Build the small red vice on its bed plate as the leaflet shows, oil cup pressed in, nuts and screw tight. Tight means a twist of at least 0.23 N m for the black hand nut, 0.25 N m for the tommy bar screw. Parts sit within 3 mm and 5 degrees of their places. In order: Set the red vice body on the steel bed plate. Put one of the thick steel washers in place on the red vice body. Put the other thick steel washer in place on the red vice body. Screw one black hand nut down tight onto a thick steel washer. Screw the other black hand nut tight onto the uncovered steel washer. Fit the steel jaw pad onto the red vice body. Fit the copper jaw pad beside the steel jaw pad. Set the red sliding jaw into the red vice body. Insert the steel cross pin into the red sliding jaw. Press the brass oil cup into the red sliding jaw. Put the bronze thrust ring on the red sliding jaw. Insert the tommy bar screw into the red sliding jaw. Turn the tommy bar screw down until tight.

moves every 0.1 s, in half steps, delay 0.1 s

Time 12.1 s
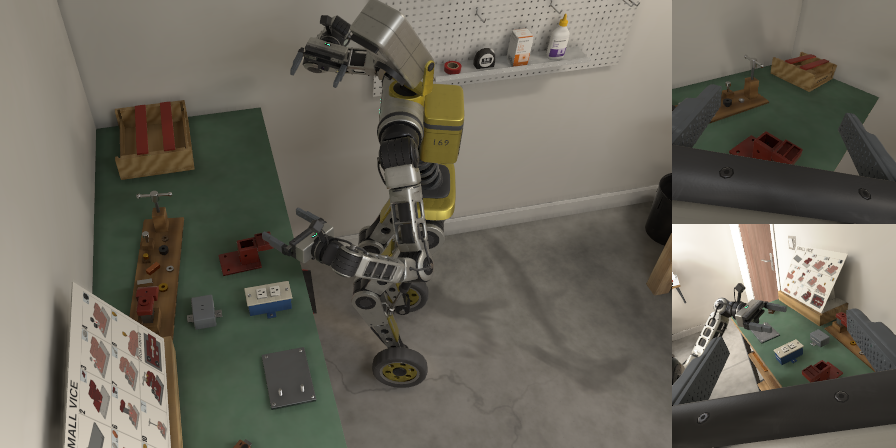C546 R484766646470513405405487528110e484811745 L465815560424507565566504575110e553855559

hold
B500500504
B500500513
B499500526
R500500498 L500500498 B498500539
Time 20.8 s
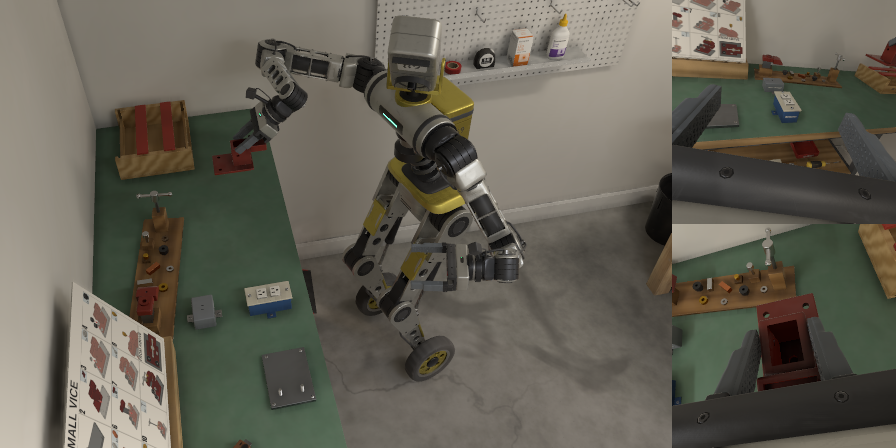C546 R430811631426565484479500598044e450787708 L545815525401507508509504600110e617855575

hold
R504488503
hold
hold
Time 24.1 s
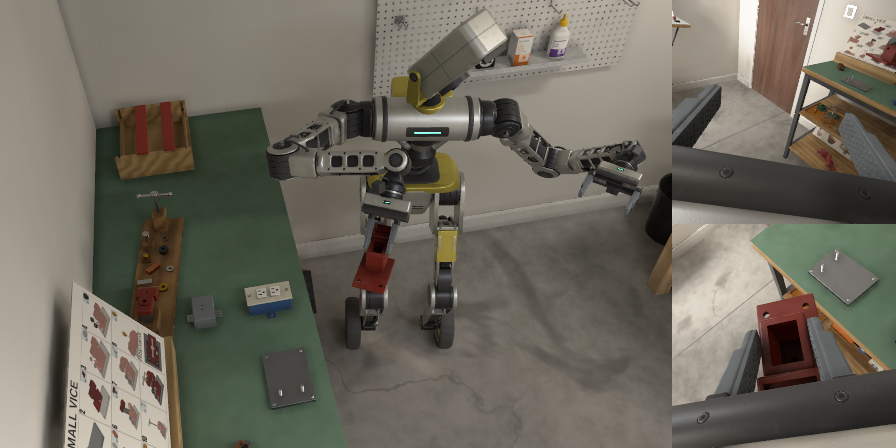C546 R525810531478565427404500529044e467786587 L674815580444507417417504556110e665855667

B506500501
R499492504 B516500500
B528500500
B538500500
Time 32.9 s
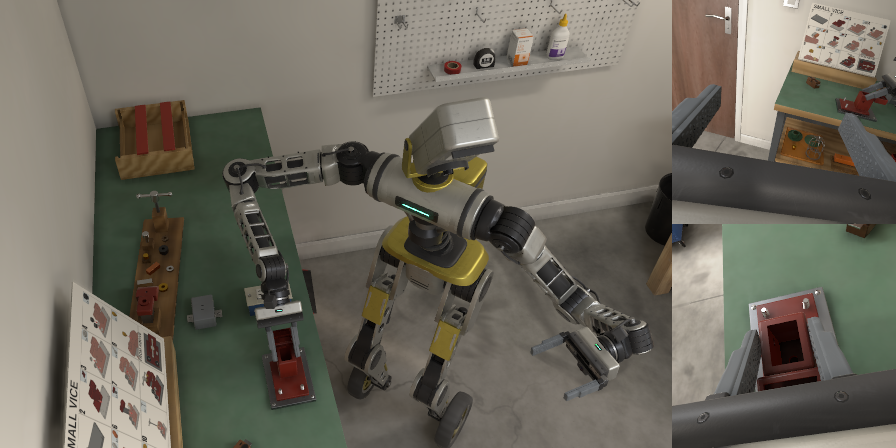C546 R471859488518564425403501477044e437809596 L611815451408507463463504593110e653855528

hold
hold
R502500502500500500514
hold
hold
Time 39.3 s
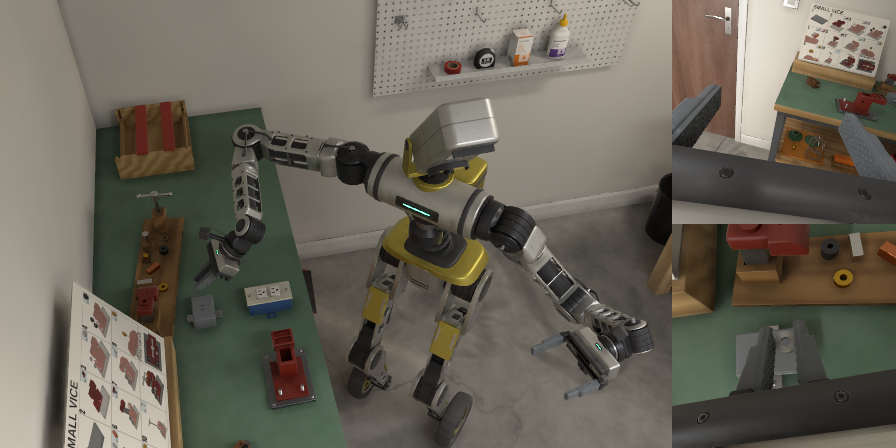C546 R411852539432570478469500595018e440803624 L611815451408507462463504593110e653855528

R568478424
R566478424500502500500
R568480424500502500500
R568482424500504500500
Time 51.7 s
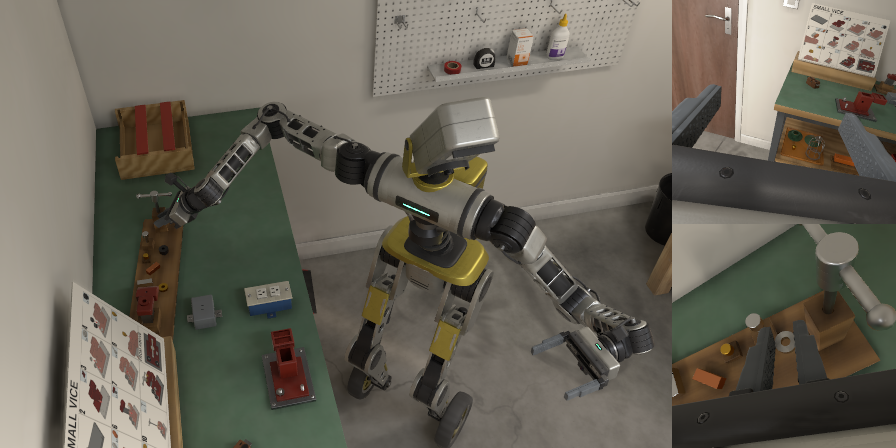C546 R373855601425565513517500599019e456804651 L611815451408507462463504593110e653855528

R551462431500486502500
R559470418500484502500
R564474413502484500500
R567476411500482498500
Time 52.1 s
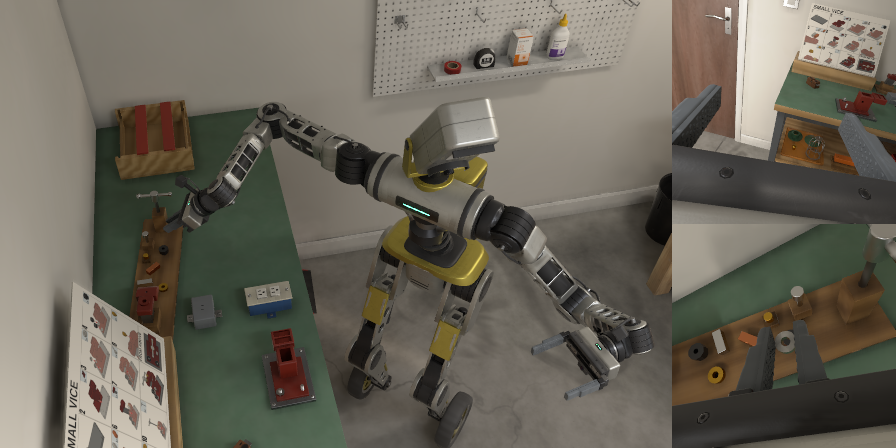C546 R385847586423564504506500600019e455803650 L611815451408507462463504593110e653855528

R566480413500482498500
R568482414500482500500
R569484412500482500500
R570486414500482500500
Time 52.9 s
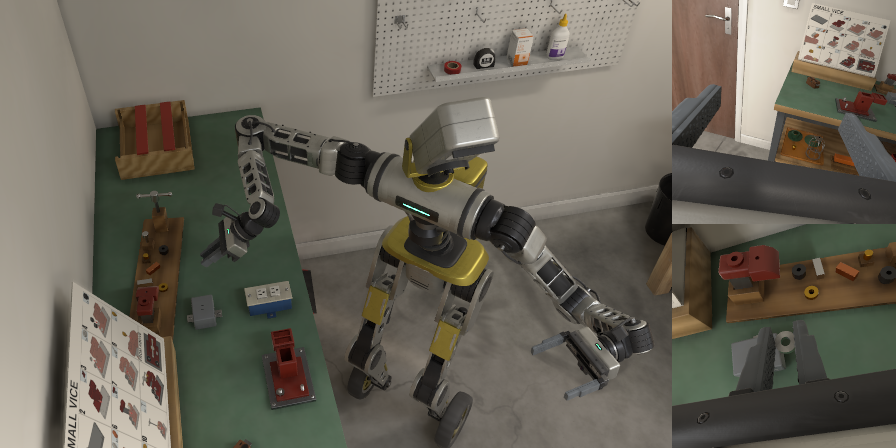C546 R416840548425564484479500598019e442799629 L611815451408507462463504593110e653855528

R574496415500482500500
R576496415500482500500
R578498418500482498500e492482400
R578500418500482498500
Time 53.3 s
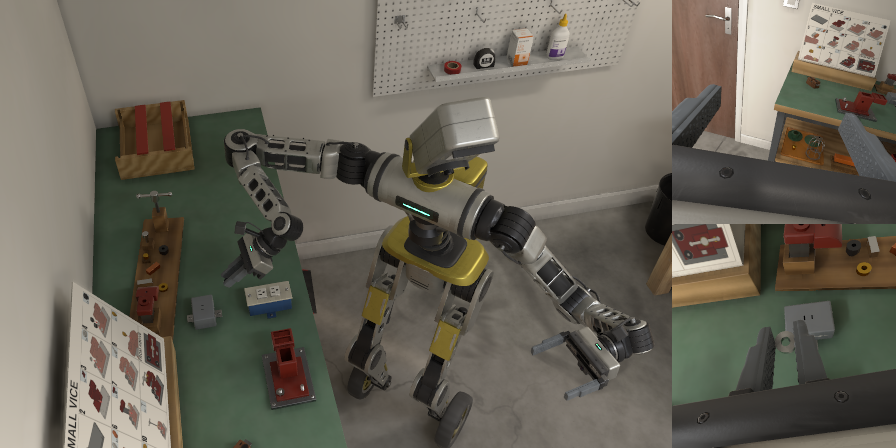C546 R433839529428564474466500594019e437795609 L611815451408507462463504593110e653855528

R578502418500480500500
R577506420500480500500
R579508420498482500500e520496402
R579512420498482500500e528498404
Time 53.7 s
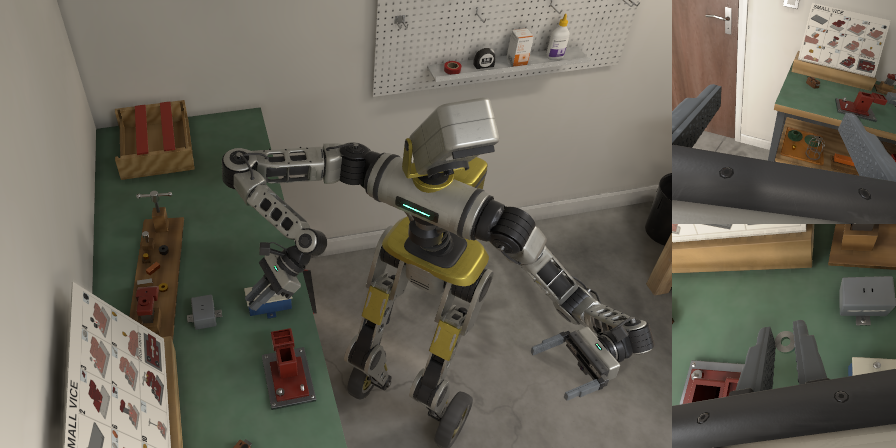C546 R452839509433564463452500587019e440793581 L611815451408507462463505593110e653855528

R579518422500482500500e530506410
R579524424500482500500e535512415
R580534426500482500500e543516417
R577544430500482500500
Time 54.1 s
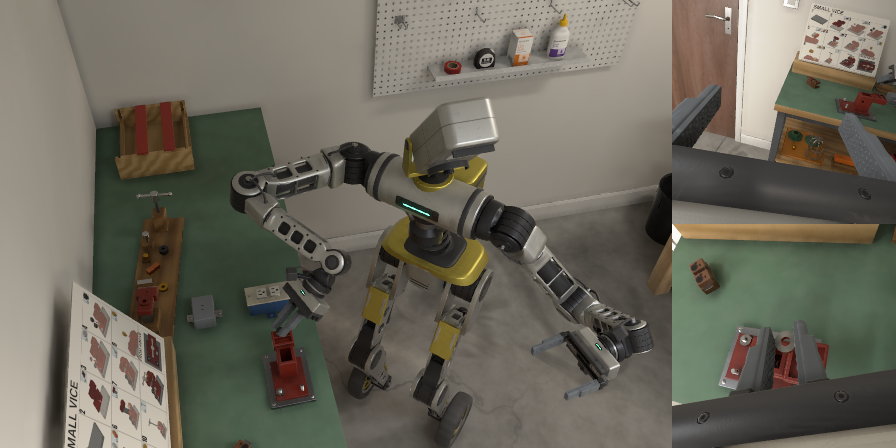C546 R468844494438564456442500581019e445794566 L611815451408507462463504593110e653855529

R570556439500484500500
R557570448498486498500
R542576462498490498500
R522568480500494500500
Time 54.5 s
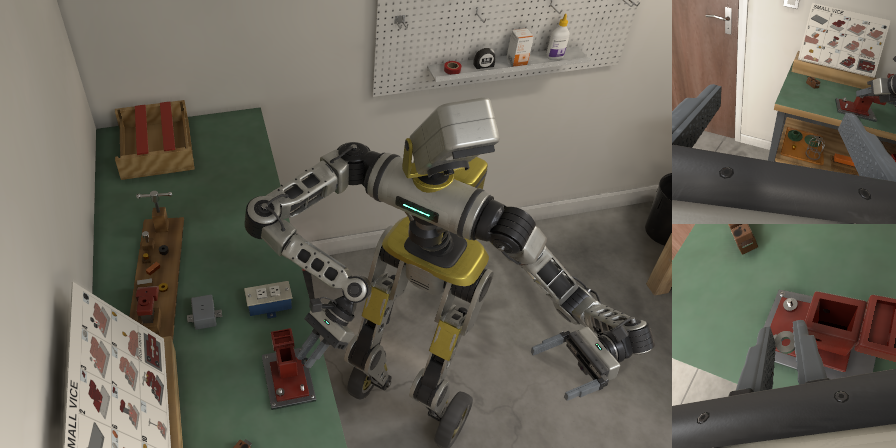C546 R483859481443565449433500574019e457804549 L611815451408507462463504593110e653856528

R507546493500496500500
R502520500
R500504500
hold
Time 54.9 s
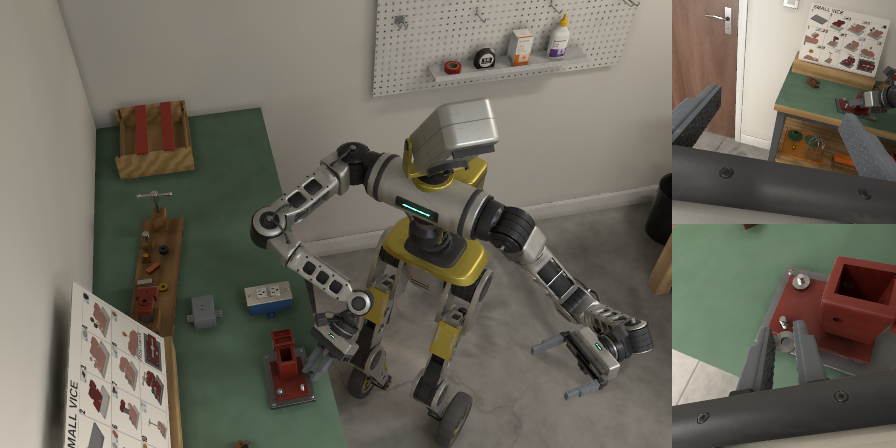C546 R484865480444565448432500573019e458808548 L611815451408507463463504593110e653856528

hold
R488502489
R478502479e498492502
R474502476
R480502480
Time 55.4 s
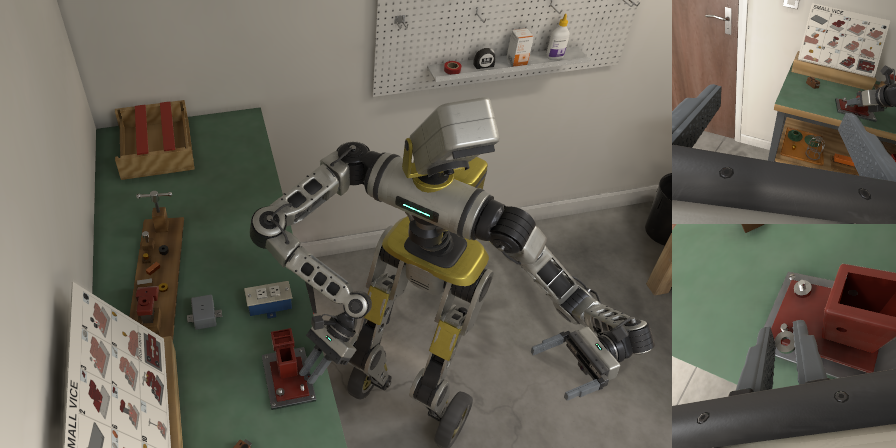C546 R481866477444565448432500573019e458807548 L611815451408507462463505593110e653855528

R488504489
R496506497
R500508500
R500510500
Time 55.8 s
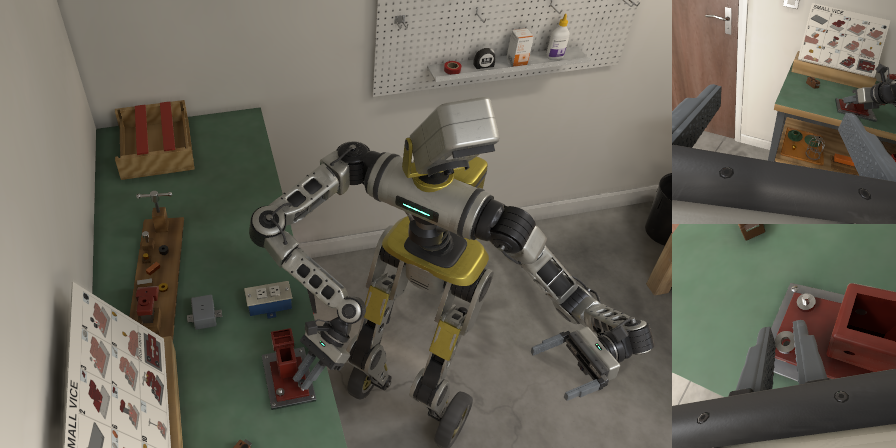C546 R479867475444565448432500573019e458808549 L611815451408507462463504593110e653855528

R500510500
R500512500
R502514500
R502514500
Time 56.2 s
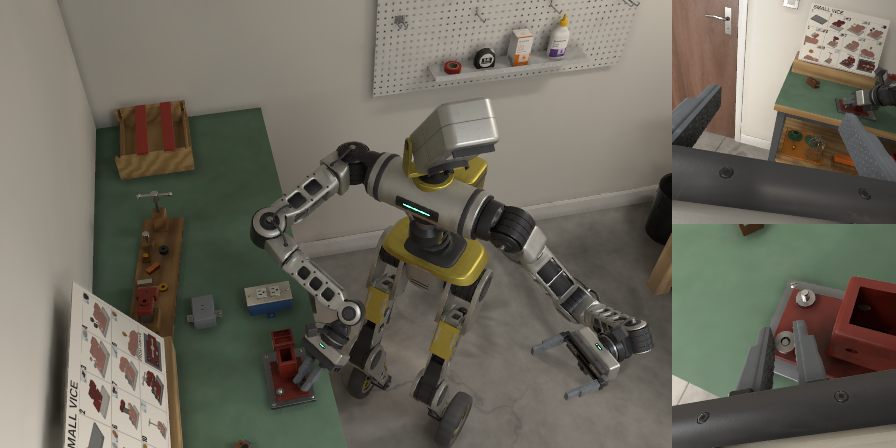C546 R479869475444565448432500573019e458809548 L611815451408507463463504593110e653855528

R500510500
R498506500
hold
hold
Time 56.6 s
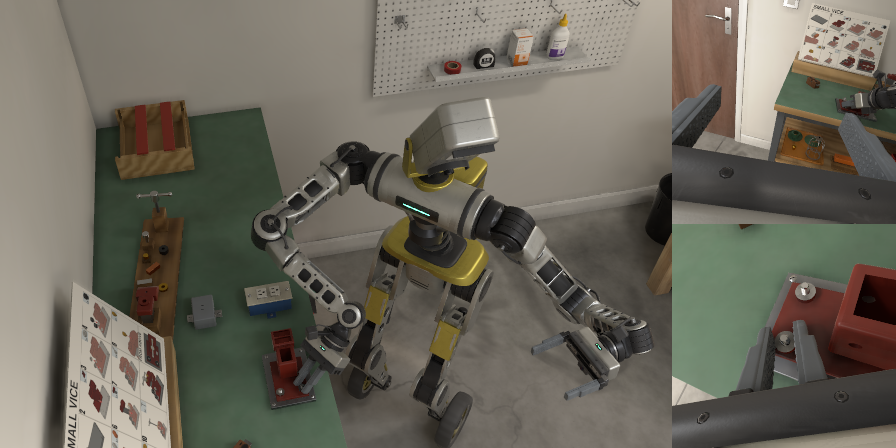C546 R479871475444565448432500573019e459810548 L611815451408507463463504593110e653855528

hold
hold
R500502502
hold
hold
R500502502500500500500
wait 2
R500502500500500500520
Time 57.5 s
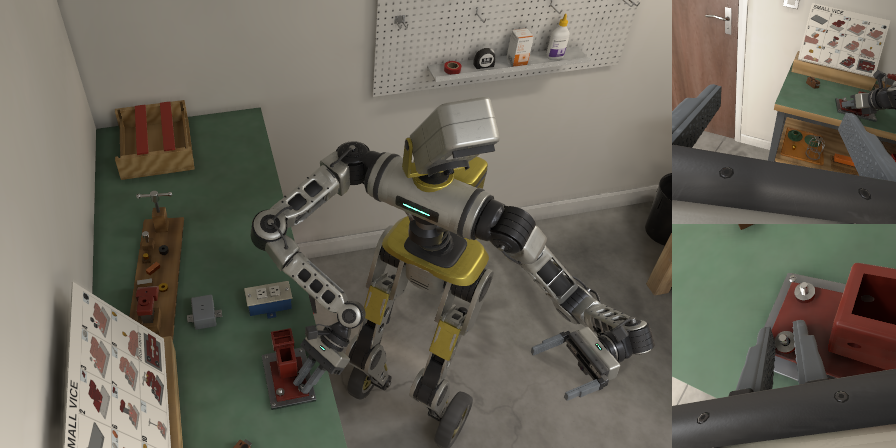C546 R479871475444564447432500573019e459810548 L611815451408507463463504593110e653855528

hold
hold
hold
R500486502
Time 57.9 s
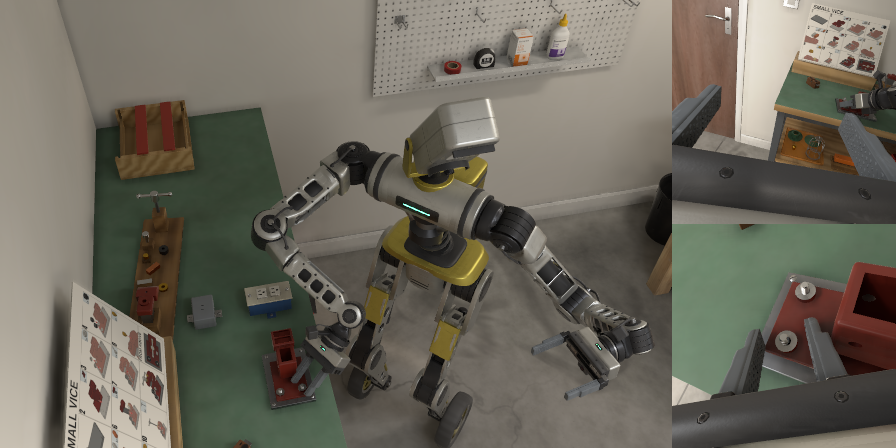C546 R479871475444564447432500573038e459810548 L611815451408507463463504593110e653855528

R500456502
R496428501
R493416503500500500500e486446509
R480424518504496499500
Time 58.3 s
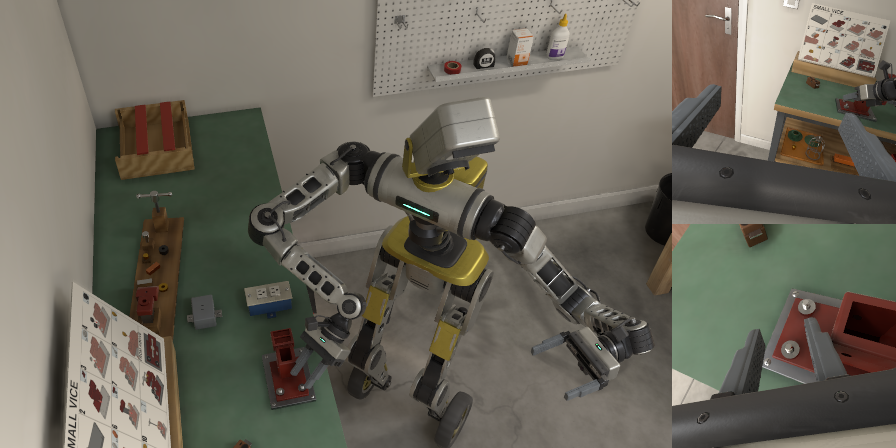C546 R479861476444564448432500573039e457806549 L611815451408507463463504593110e653855528

R463444542509490496500
R445464560513488495500
R437480569515486495500
R432490572518484493500
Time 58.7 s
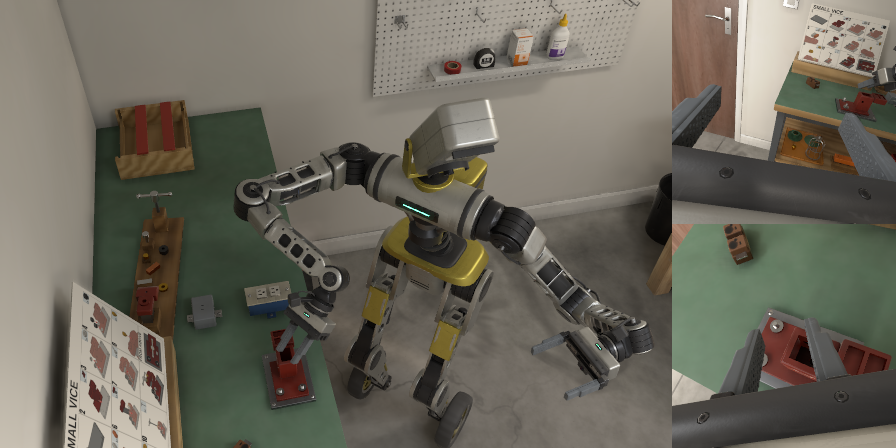C546 R467849488451571449425496566039e445795566 L611815451408507463463504593110e653856528

R430496576518482493500e457484614
R429500578516482493500e468484616
R431504578516484493500
R431506578518484493500
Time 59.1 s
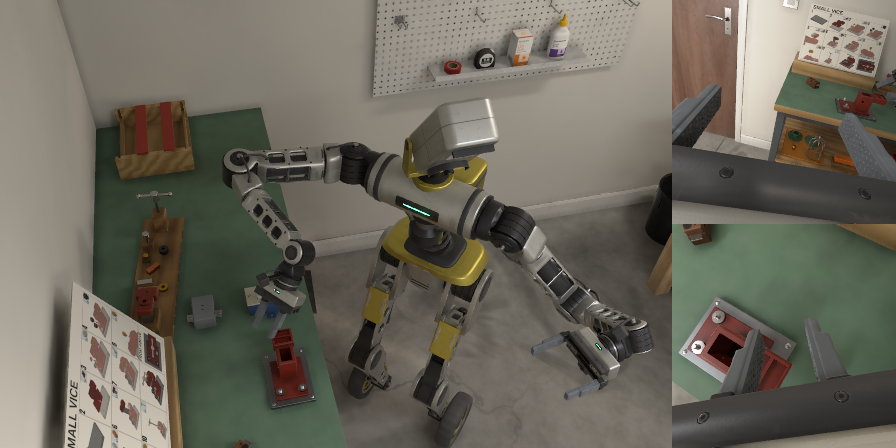C546 R452849504462579453417493555039e437793592 L611816451408507463463504593110e653856528

R429508578518484493500
R429510578518484493500
R429508578517484495500
R431510578517482495500
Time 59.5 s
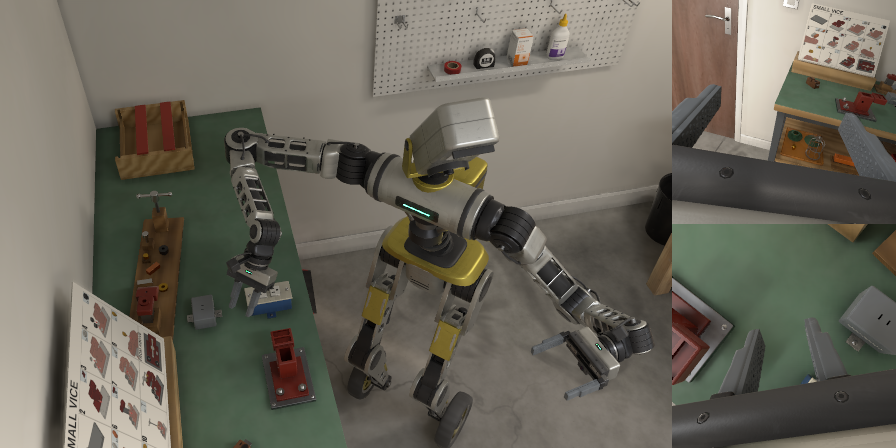C546 R436851521471587459410490543039e438796614 L611815451408507463463504593110e653856528

R431512578518482493500
R431514578518484493500
R429514578517484495500
R431516578517482495500
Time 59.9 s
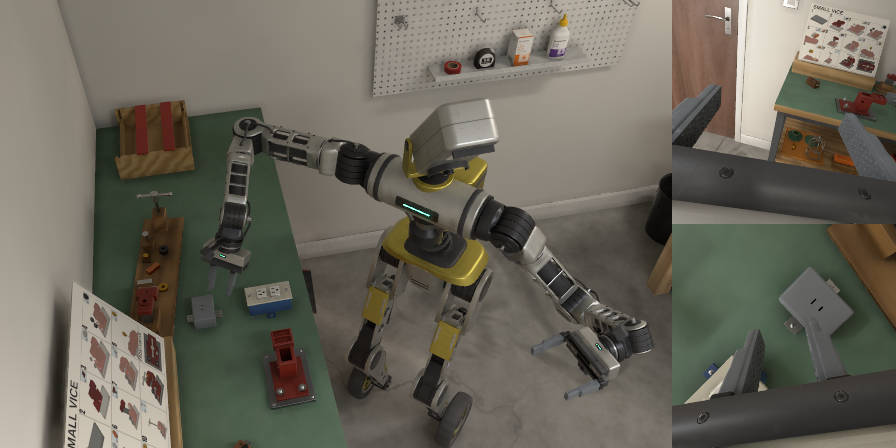C546 R423853536479592466406490532039e441798625 L611815451408507463463504593110e653856528

R431516578518482493500
R429516578518484493500
R429516578517484495500
R431518580517482495500
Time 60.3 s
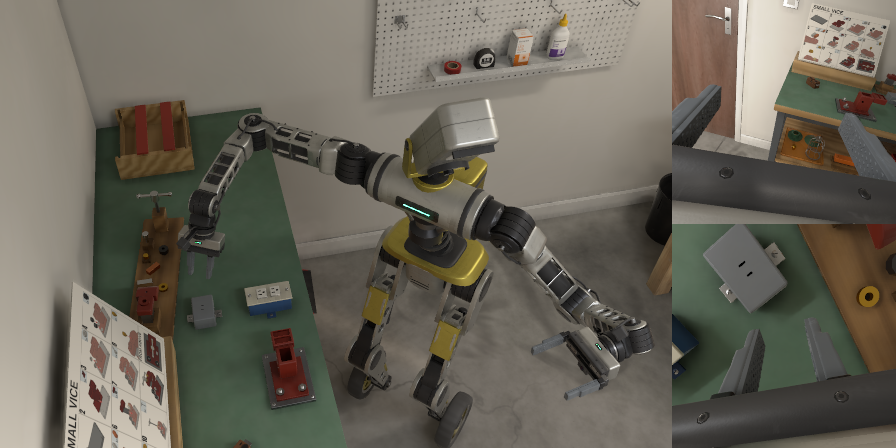C546 R408857554487596476402492519039e443800632 L611815451408507463463504593110e653856528

R431518578518482493500
R431520578516484493500
R431522578515484495500e491494482
R431522578517482495500e489492471
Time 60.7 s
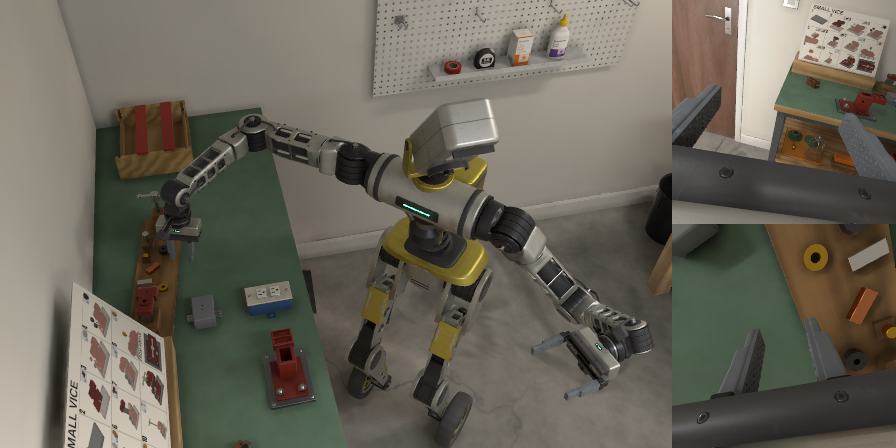C546 R390862573496599488400496504039e443800631 L611815451408507462463504593110e653855529

R432526576517482495500e485494462 Le498500502
R440528565515486497500e484500456
R456524548511490498500
R474518529506494499500
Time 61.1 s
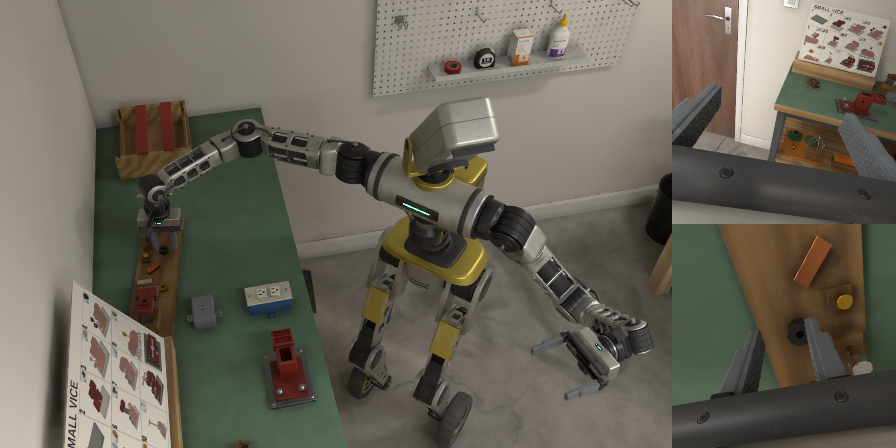C546 R378867587500600498400500492039e440799623 L611816451408507462463504593110e653855529

R487508514
hold
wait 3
R500500498
hold
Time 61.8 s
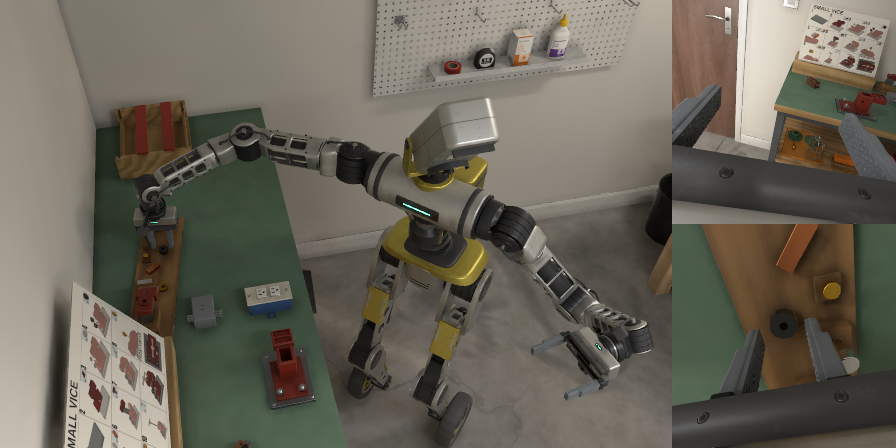C546 R376868589500600500400500491039e439800621 L611815451408507463463504593110e653855528

hold
hold
R500514500502500498500
R500526500
R498528500
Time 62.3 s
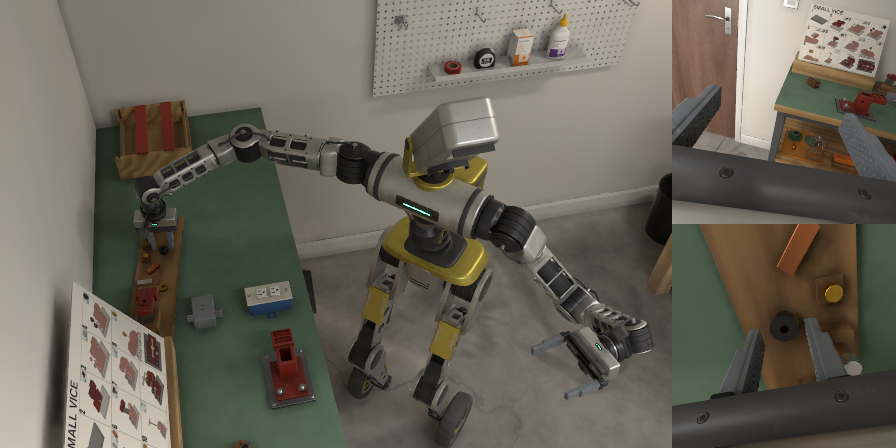C546 R376871588500600501400500492039e439800620 L611815451408507462463504593110e653855529

R500522500
R500512500
hold
hold
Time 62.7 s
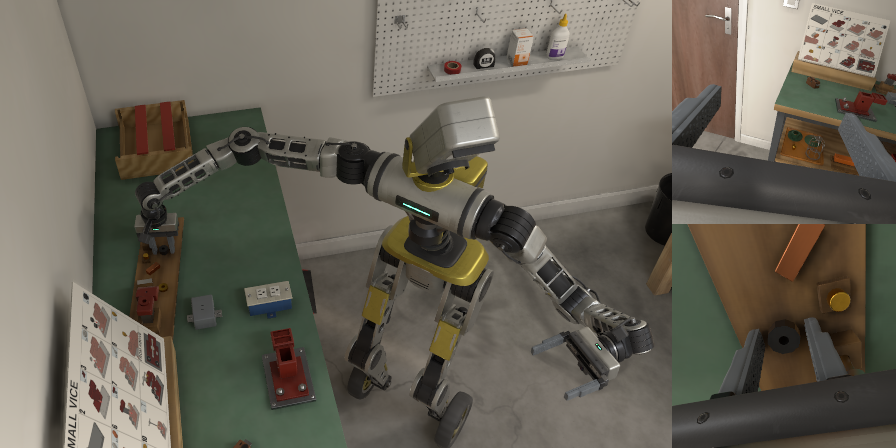C546 R376874588500600501400501491039e439801619 L611815451408507463463504593110e653855529

R500500500500500500461
hold
hold
hold
R502496498
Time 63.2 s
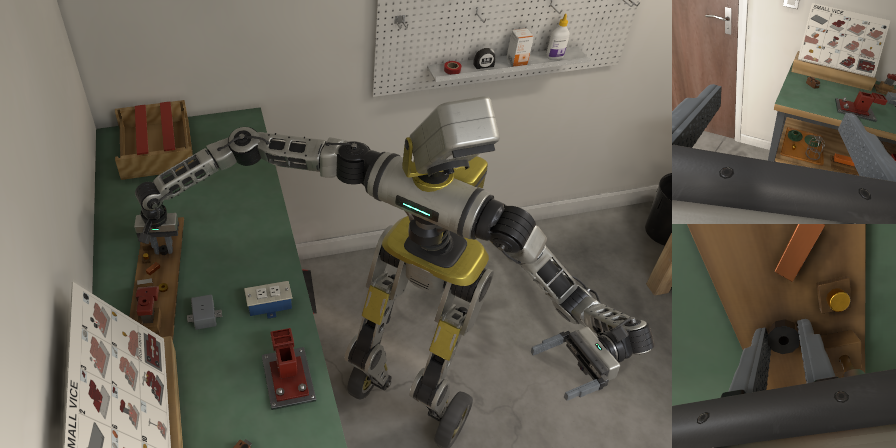C546 R376874588500600501400500491027e439801619 L611815451408507463463504593110e653855529

R508474489500498500500
R519452475500496500500
R538442453500494500500
R552444435500494500500
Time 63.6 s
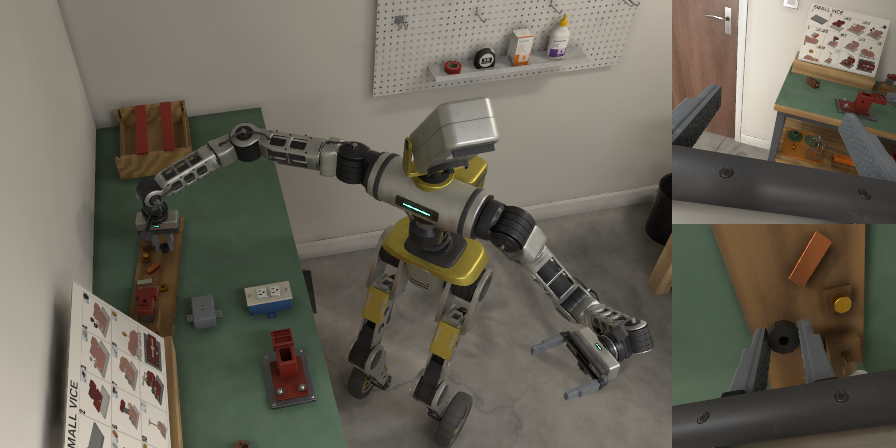C546 R379867584500600501401500489027e439800621 L611815451408507462463504593110e653855529

R558448424500494500500
R561450422500492500500
R561454420500492498500
R563458421500492498500e497478477
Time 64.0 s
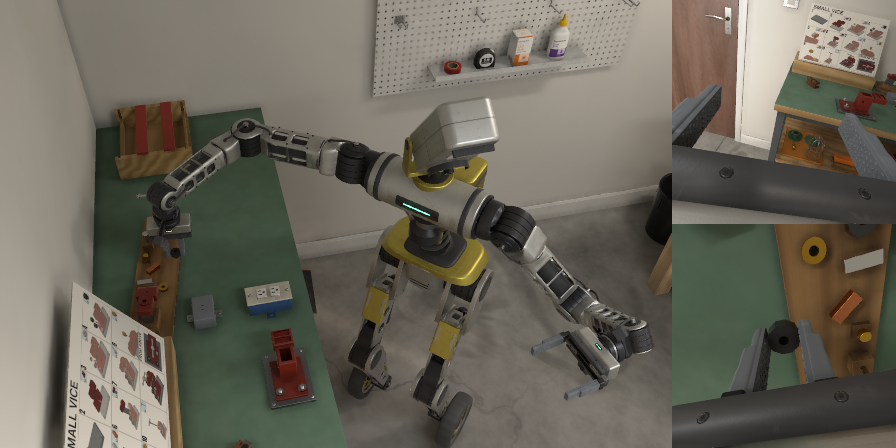C546 R394855566500600501401500483027e439797621 L611815451408507462463504593110e653855529

R563460419500492500500
R563460419498492500500
R563464419498492498500
R565466419500492498500
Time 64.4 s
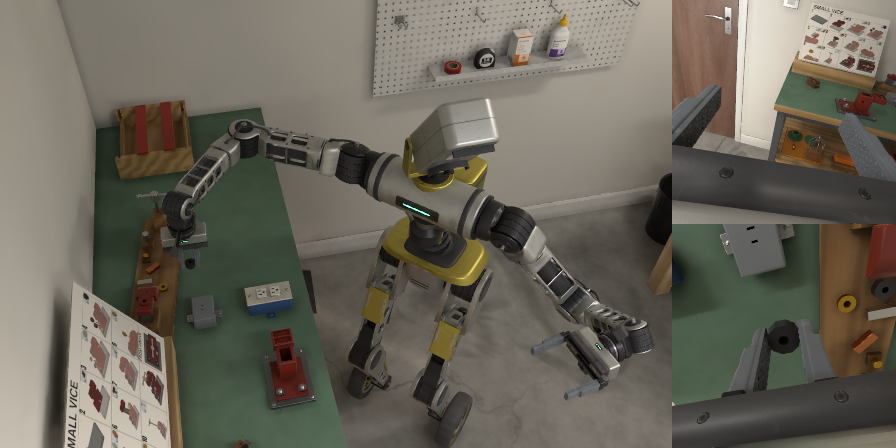C546 R408846548500600500403500477027e438792614 L611815451408507462463504593110e653855528

R566468417500490500500
R566470417500490500500
R566474415500492500500
R566478415500492500500e506474432
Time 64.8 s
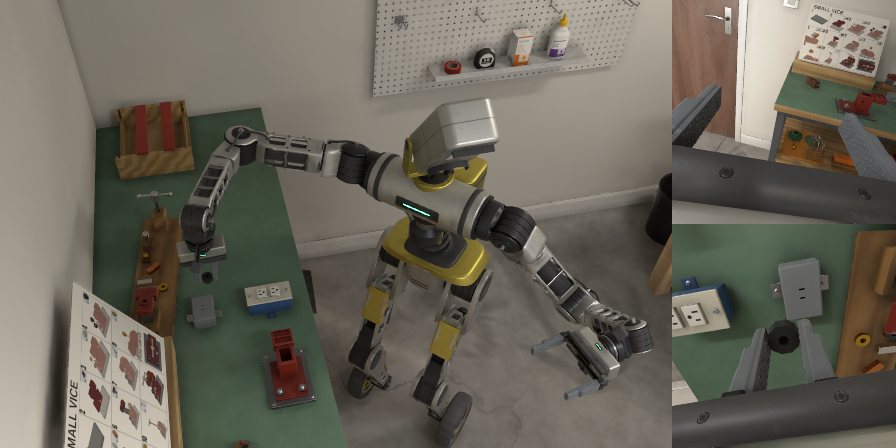C546 R423840530500600501404500471027e437788600 L611815451408507462463504593110e653855528

R566480415498492500500
R566482415498492500500
R566490415500490500500
R566494413500490500500
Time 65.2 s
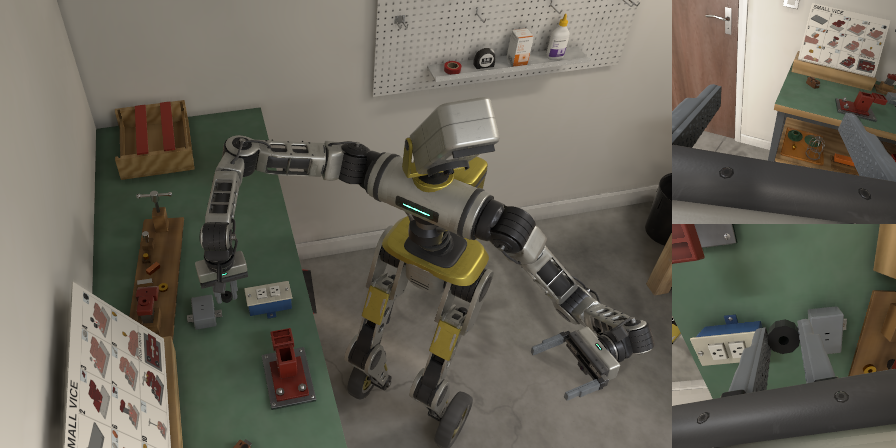C546 R435836514500600501406500465027e439784588 L611815451408507462463504593110e653856528

R568500414500492500500
R568508416498492500500
R564520417498492500500
R561534419500492500500e545510419
